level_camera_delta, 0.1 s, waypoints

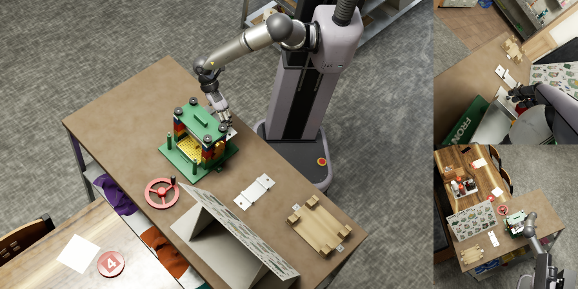R 102 1512 1109, 1 100 -1, 59 -1 -81, 81, tips 13 -18 100, 18 97 101, 3 97 104, -12 97 100. Base. Camera 1646, 5 84 54, 100 -6 0

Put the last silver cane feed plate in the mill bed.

R549478515499536501500t499499500i500500500m500500500r500500500 B500500500
